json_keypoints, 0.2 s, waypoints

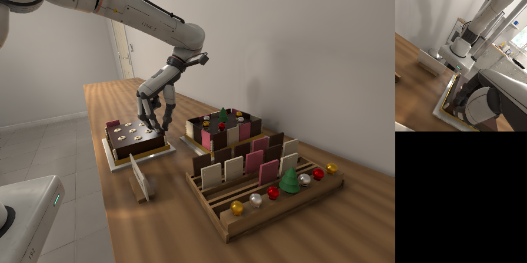R 501 198 885, -4 -2 -100, -99 -15 4, 3, tips 22 53 177, 34 76 179, 9 77 178, -15 61 79, -31 59 72. Camera 438 -406 1121, 27 87 -41, 94 -33 -6
{"arm": {"points": [505.5, 200.1, 1004.5, 512.6, 199.6, 884.2, 489.9, 196.2, 885.0], "thumb": [21.8, 52.6, 177.3], "index": [34.5, 76.2, 179.2], "middle": [9.2, 77.5, 178.3], "ring": [-14.7, 60.7, 79.4], "little": [-31.3, 59.4, 72.4]}}

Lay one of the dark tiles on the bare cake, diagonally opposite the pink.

{"arm": {"points": [506.4, 199.3, 1009.6, 517.8, 199.5, 889.0, 486.0, 194.8, 890.3], "thumb": [21.7, 46.1, 177.3], "index": [34.4, 84.9, 179.1], "middle": [9.1, 84.3, 178.1], "ring": [-14.9, 60.9, 81.1], "little": [-30.2, 58.4, 73.0]}}
